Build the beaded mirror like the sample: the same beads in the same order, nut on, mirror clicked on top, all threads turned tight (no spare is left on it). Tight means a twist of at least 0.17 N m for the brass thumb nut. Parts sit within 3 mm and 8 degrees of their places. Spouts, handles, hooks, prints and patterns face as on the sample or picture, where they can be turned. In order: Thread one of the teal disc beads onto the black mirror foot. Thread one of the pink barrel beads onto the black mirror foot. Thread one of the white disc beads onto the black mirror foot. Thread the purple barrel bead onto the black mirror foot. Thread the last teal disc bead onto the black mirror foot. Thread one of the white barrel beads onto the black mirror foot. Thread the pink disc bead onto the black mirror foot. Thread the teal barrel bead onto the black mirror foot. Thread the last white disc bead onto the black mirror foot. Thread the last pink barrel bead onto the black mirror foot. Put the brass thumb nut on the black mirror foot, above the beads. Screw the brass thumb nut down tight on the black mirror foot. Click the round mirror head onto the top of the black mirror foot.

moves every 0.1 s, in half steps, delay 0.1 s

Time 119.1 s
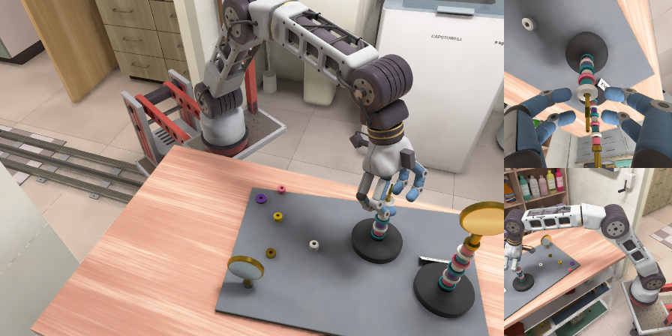C546 R557647362519594473583500556041t518471631i518528631m482526630r482474630e492589457

R451498561500498500500
R436514567500496500500t500502499
R428538561501492503500t500504500
R424550557502492504500t500502500i500499500m500498500r500502500
R424552557503492502500t500504499i500495498m500494498r500506498
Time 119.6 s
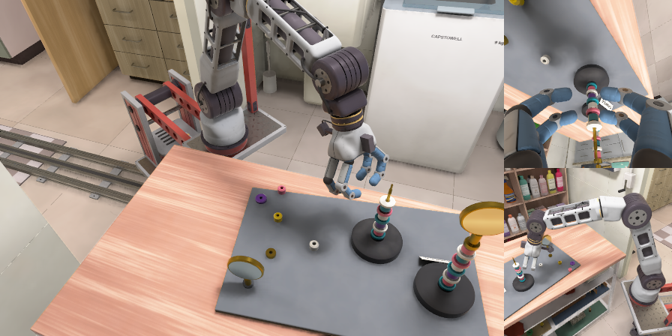C546 R540653377519594474580501560034t519473631i518524630m482523631r482476631e479578473

R424552557502490501500t500503500i500499500m500501500r500500499
R422552555502490501500m500502500r500498500
R422552555502492501500i500502501r500497501
R425552555502492504500
R428548552502492504500
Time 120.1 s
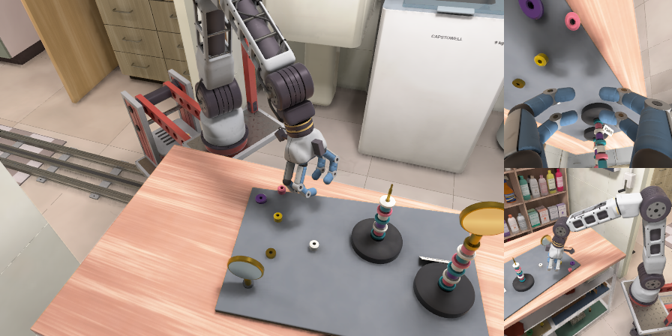C546 R520667392521595476575500567030t519476631i518523630m482523630r482477630e468573486

R437544546502492501500
R451532534502494501500
R468520522
R484510511
hold
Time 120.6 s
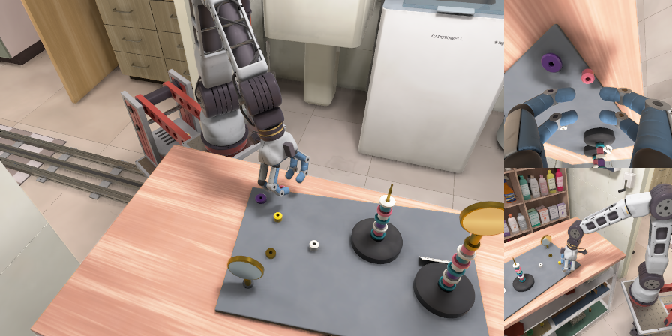C546 R508675400521595478572500570030t519476631i518523630m482524630r482477631e464572491

R501500498500498500500
hold
R500500500
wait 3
R501510503
R501522503
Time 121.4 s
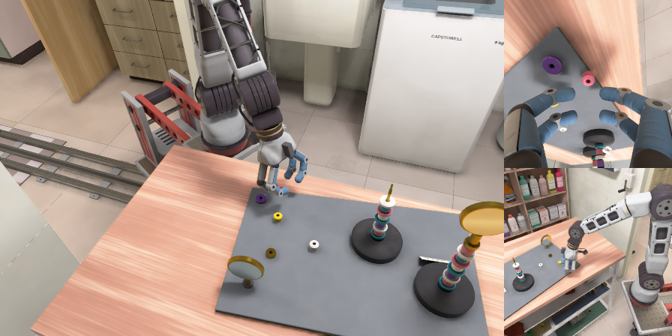C546 R508675400521595479571500570030t519476631i518523630m482524630r482477631e464572491

R499528502
R499528502t500503500i500499500m500499500r500502500
R499526502499502502500t500505500i500496500m500495500r500504500
R499522502t500503499i500497499m500497499r500503499
R500512500500500500500t499500500i500499500m500499500r500501500
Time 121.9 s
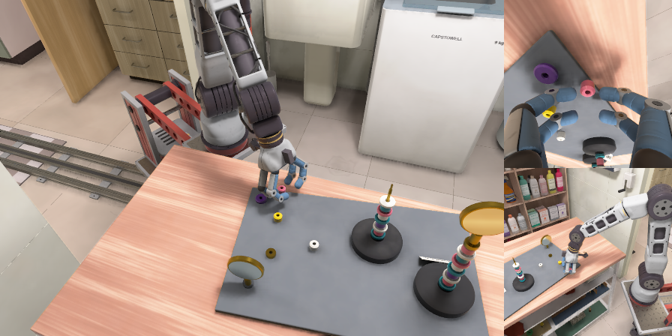C546 R508682401521595478572501570025t519480631i518521630m482521630r482479630e465572488

Rt500498500
Rt500501499i500495498m500495498r500505498
R500500500t500501500i500499500m500499500r500501500
Rt500504501i500496501m500496501r500504501
Rt500504501i500497502m500497502r500503502
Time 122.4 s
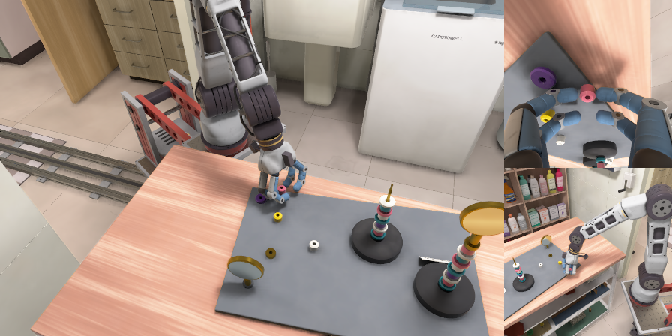C546 R508683401521595478571500570022t518480630i518518629m482518629r482482630e466572488

Rt500504501i500496501m500496501r500504501
Rt500499500i500499500m500495500r500505500
Ri500500499m500495499r500506499
Rt500501499i500497499m500498499r500502499
Rt500506497i500492496m500495496r500505496
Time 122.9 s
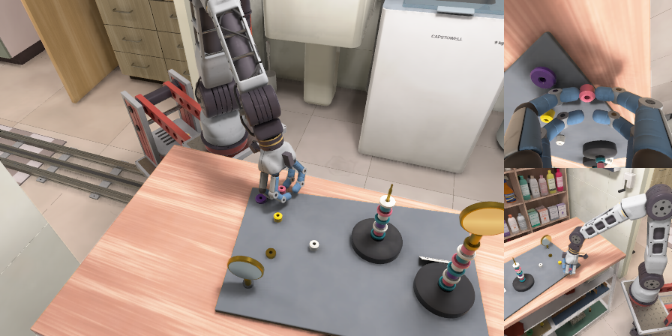C546 R508683401521595478571500570019t518482631i518517631m482512630r482488631e466572488

Rt500509496i500487494m500491494r500508494
Rt500509495i500487493m500491494r500509494
Rt500509496i500486494m500493497r500507497
hold
hold
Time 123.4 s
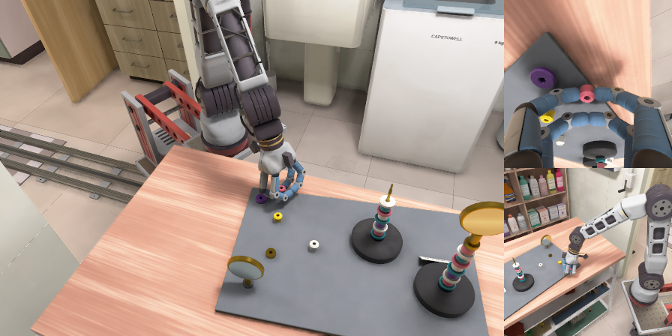C546 R508683401521595478571500570015t518484631i518515630m482507626r482494627e466572488

Rt500509495i500486493
hold
R500498500
R500486500
R501472498
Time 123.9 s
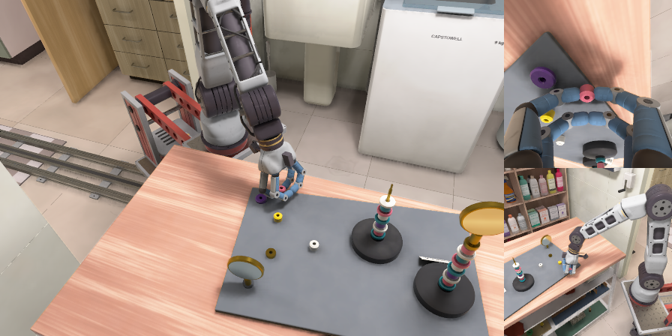C546 R508683401521595478571500570014t518484631i518515631m482506627r482494627e465572489

R510460492
R523450481500502500500
R539440467500504500500
R552434457500506500500
R558432451500506500500
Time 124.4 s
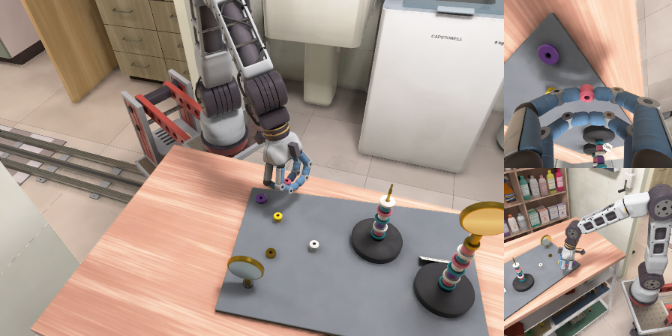C546 R514670396520595478573500568014t518484631i518515631m482506627r482494627e467572488

R558430451500506500500
R561430450501506498500
R561430450501506498500
R559430449500506500500
R558430451498506499500
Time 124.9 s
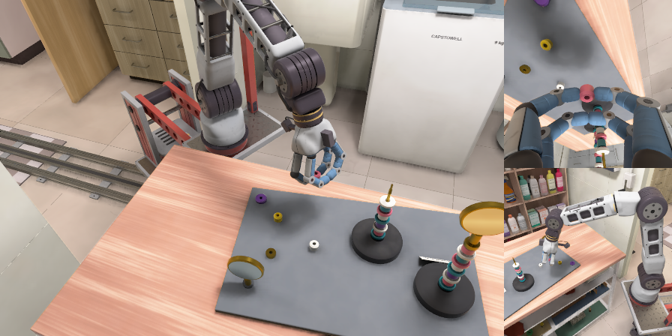C546 R530651383519596477577500564014t518484631i518515631m482506627r482494627e474576477

R561430450498506499500
R559430449500506500500
R560436447500506500500
R564444445499506497500
R566462444499506497500
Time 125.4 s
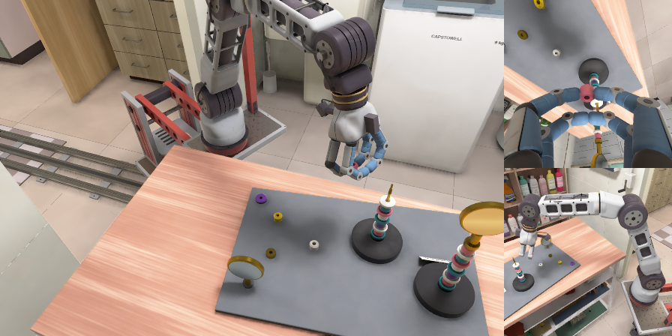C546 R546633369517596476580501559014t518484631i518515631m482506627r482494627e486584462

R563480447500506500500
R548494459
R531500472498502499500
R514500488
hold
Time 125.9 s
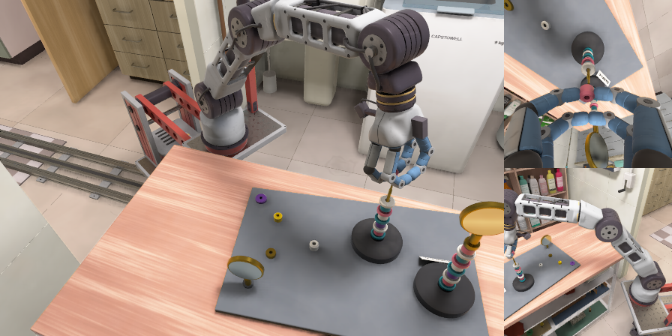C546 R558629359517595475583500556014t518484631i518515631m482506627r482494627e497595449

R500500500
hold
hold
hold
hold
R502510501
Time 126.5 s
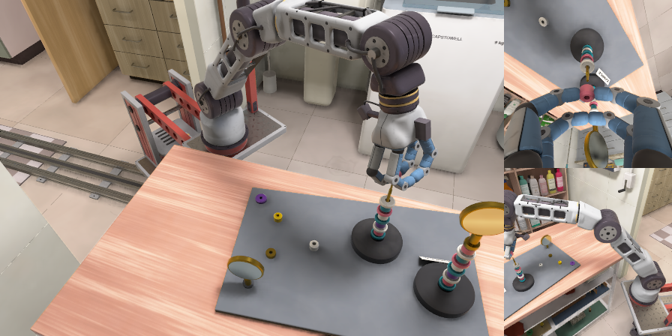C546 R558629359517595475583500556014t518484631i518515631m482506627r482494627e496595449

R501520503
R499528502
R500528500
R500530500
R500530500
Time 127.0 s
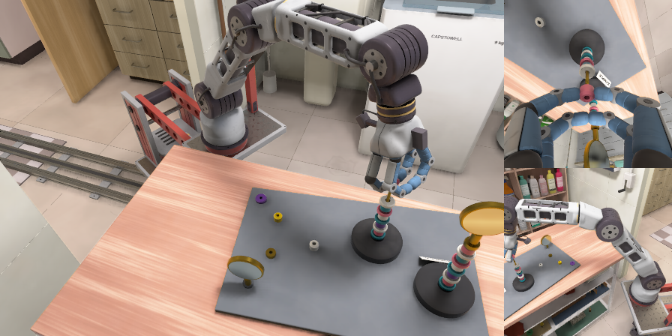C546 R559636359517595475583500556014t518484631i518515631m482506627r482494627e495593451

R500536500
R500542500t500507497i500489494m500496498r500504498
R500536500t500502499i500496498m500499499r500502499
R500526500t500499500i500500501m500501500r500499500
R500514500i500501500
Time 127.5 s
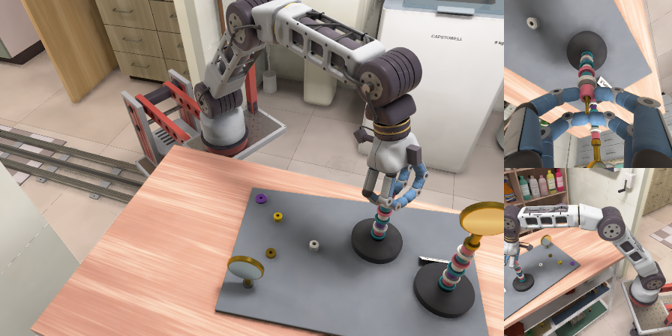C546 R559645359517595475583500556016t518483631i518516631m482507627r482494627e495592452

Rt500499500m500501500r500499500
Ri500501500m500501500r500499500
Rt500497500i500503500m500503500r500497500
Rt500493500i500507499m500509501r500490501
Rt500492500i500508499m500513502r500486502
Rt500497500i500505500m500512503r500488503
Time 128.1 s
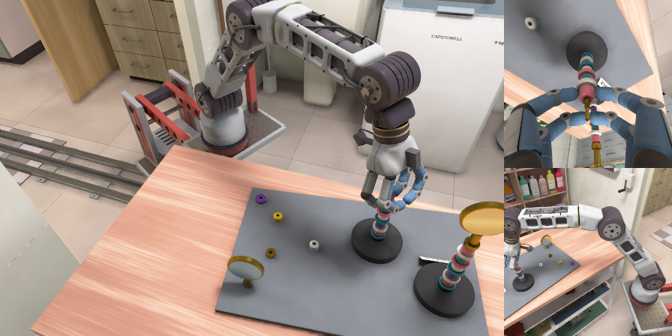C546 R559646359517595475583500556027t518477631i518521631m482513628r482487628e495592452

Ri500502500
Rr500496501
hold
R497498505
R488496516
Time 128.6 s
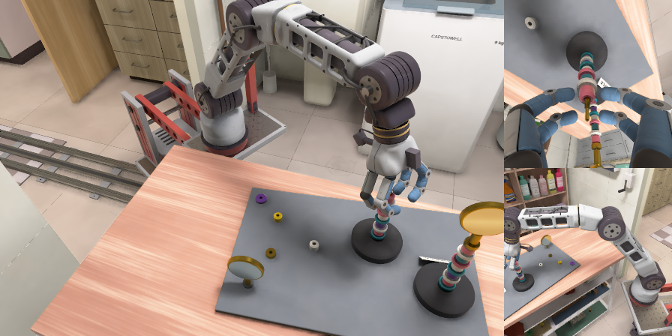C546 R558646359517595475583500556032t518476631i518524631m482523630r482477630e494592453

R478490533i500501500m500502500r500499500
R464486555
R447486564503506502500
R430494558511516505500
R418514535517522506500
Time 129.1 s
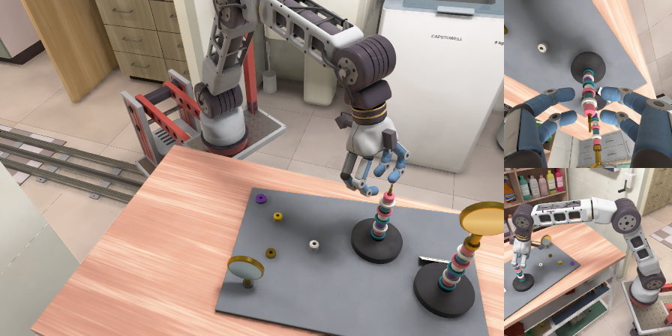C546 R547643372514596477585500552032t518476631i518525631m482524630r482476630e485582465

R411534504516522505500
R412552479513520506500
R416560465513518506500
R419562460513516506500
R417562459513516506500
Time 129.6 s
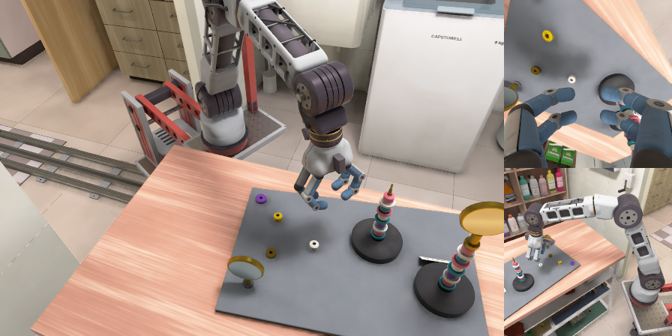C546 R524656368507599487593498536033t518476631i518525631m482525630r482476630e480583460

R419562460510518506500
R420562458510518506500
R422560462511516505500
R426556464511516505500
R439546470509514505500
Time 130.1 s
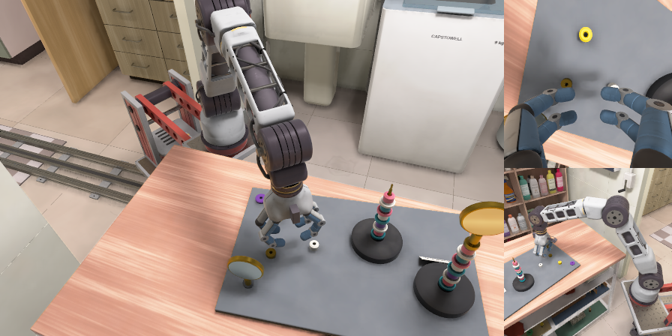C546 R503672358502600497598499521033t518476631i518525631m482525630r482476630e476589448

R455534477505510503500
R474520489
R489508495502502501500
hold
hold
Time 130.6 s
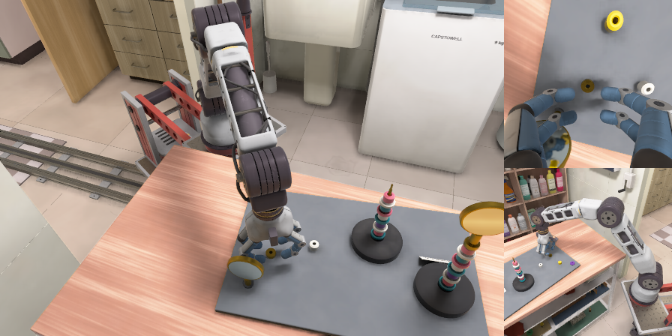C546 R497677355500600500599500516033t518476631i518525631m482525630r482476630e474592443

hold
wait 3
R501510498
R500520496
R500528496
R499528497t500502499i500498500m500499500r500501500
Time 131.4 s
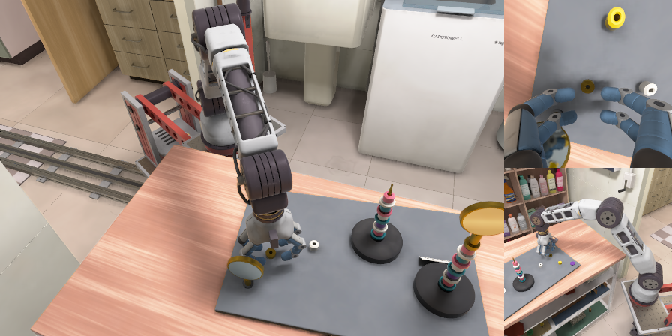C546 R497679354500600500599500516033t518476631i518525631m482525630r482476630e474593442

R500526500t500504499i500495500m500495500r500504500
R500522500t500503499i500496499m500497499r500503499
R500512500t500500501i500499500m500499500r500501500
Rt500499500i500499500
Rt500501499i500495498m500495499r500505499
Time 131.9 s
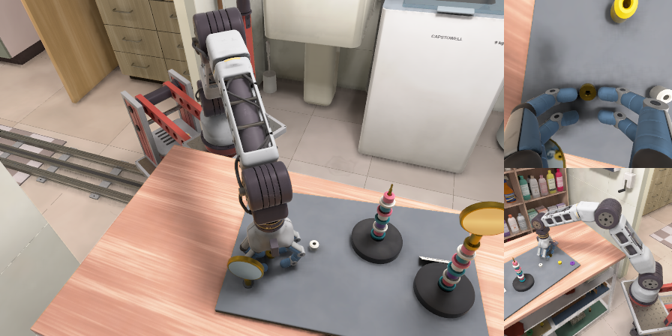C546 R497684354500600500599500516026t518478631i518521630m482522630r482479630e475594441

Rt500501500i500499500m500499501r500501501
Rt500504501i500497501m500496501r500504501
Rt500504501i500496501m500496501r500504501
Rt500504500m500495500r500505500
Rt500499500i500501500m500495500r500505500
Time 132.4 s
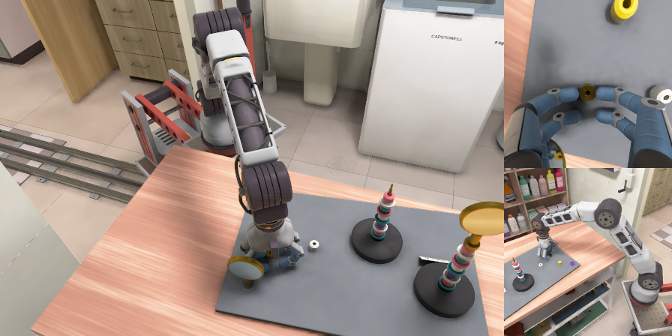C546 R497684354500600500599500516019t518482631i518517631m482517631r482483631e475594441

Rm500495500r500505500
Rm500495500r500505500
Rt500504498i500493498m500496498r500504498
Rt500506497i500490496m500495496r500505496
Rt500506498i500491497m500496497r500504497
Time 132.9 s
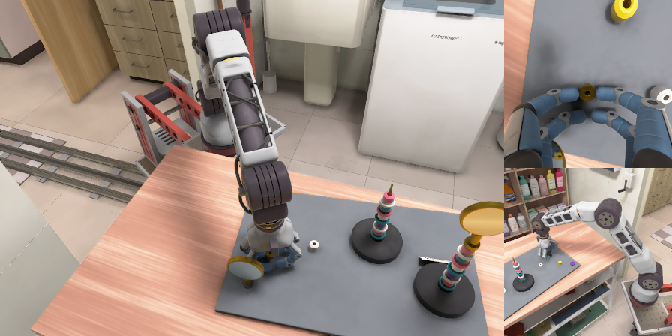C546 R497684354500600500599500516018t518482630i518517630m482510630r482490630e475594441

Ri500493498m500498499r500502499
hold
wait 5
R500500500
R500492500e499490502
R500482500e499478502
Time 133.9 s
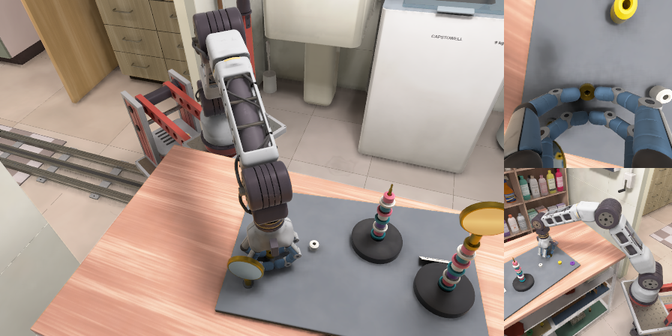C546 R497684354500600501599500516017t518483631i518516631m482508628r482492628e475594441

R500470500e499466502
R500460500i500492495m500499499r500501499e499460502
R500450500t500506497i500491495m500498499r500502499e498456503
R500446500t500508497i500488495m500496499r500504499e498454503
R500448500t500509496i500488495m500495499r500505499e498454503
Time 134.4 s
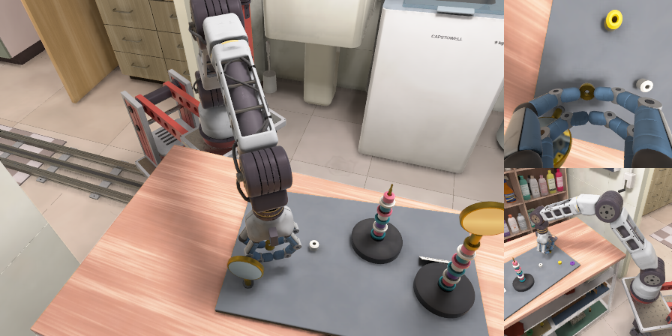C546 R497672354500600500599500516017t518483631i518516631m482507628r482493628e474583441

R500452500t500509495i500487494m500495498r500505498e498456503
R500456500i500486492m500495497r500505497e498458503
R499456502t500510494i500485491m500494496r500506496e498458503
R499456502e498458503
R500454500e498458503
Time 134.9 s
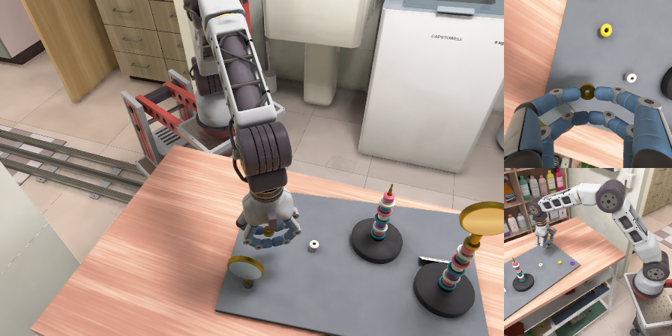C546 R497660354500600500599500516016t518483632i518516632m482506628r482494628e474572442

R500454500e496460502
R499454502e496460502
R500456500e496460502
R500456500e496460502
R500456500e496462502
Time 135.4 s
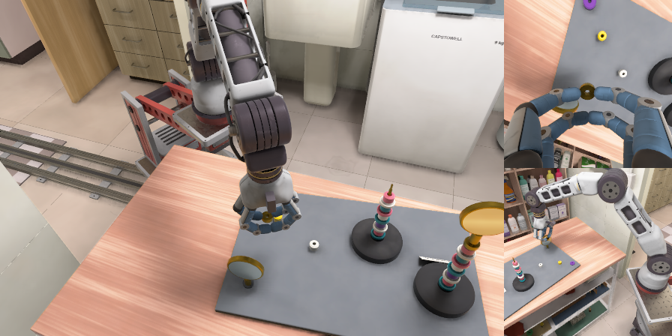C546 R497648354500600500599500516016t518483632i518516632m482506628r482494628e473561442

R500454500e495462504
R500454500e495464504
R500458500e495466504
R500458500e496466502
R500456500e495466501
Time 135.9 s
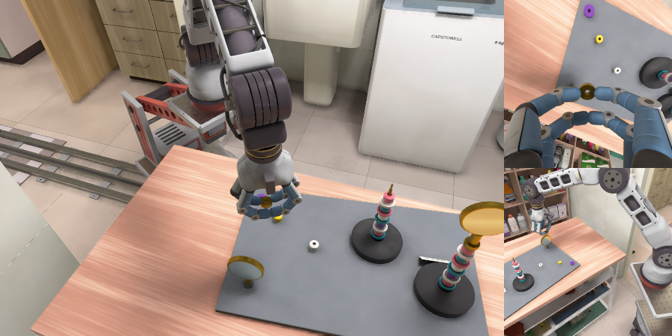C546 R497636354500600500599500516016t518483632i518516632m482506628r482494628e472552443

R500460500e495468501
R501472498498500499500e496474500
R502482497e498486499
hold
hold
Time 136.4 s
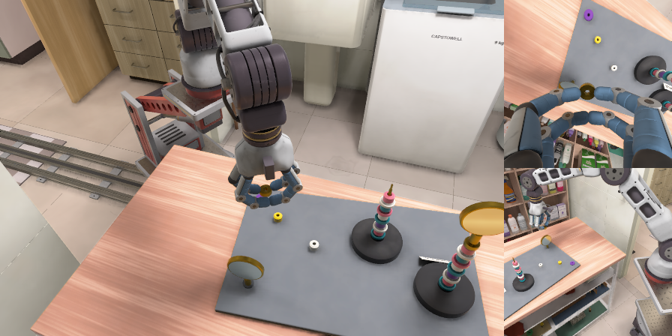C546 R497630354500600500599500516016t518483632i518516632m482506628r482494628e471547442

hold
hold
hold
R513498501500490500500
R531498503500478500500
R557498506500458500500
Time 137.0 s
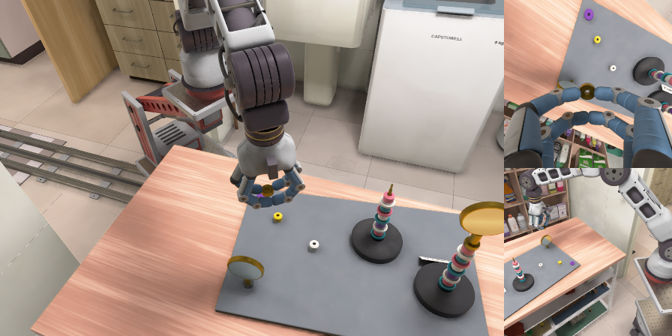C546 R500630354500600500597500524016t518483632i518516632m482506628r482494628e473548442

R578498510500442500500
R595498513499430502500
R599500514499426502500
R601498515500424500500
R600498516500424500500
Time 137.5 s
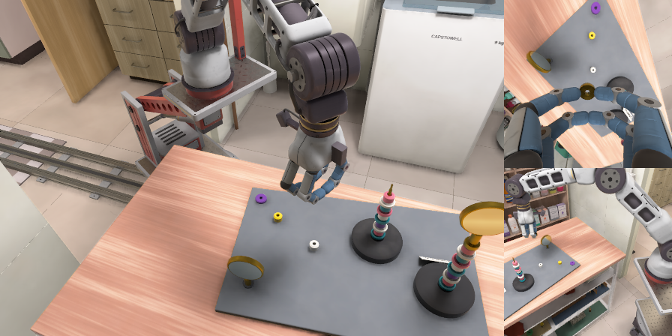C546 R523629358500600500566500575016t518483632i518516632m482506628r482494628e484552442

R602498517500422500500
R599498518500422500500
R596502519500424500500
R591502520500424500500
R586506520500428500500
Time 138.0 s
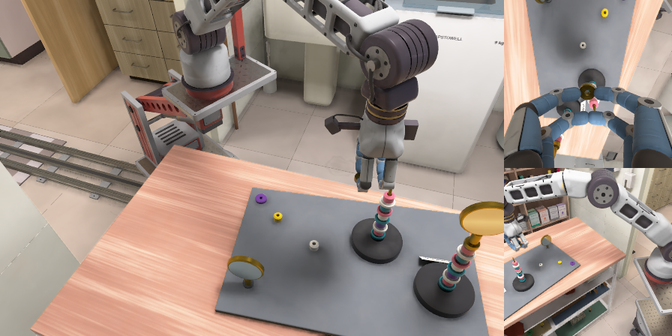C546 R549629363499600500501500600016t518483632i518516632m482506628r482494628e498562441

R577508516501434498500
R558508512499450497500
R535506507498468499500
R517502503500484500500
hold
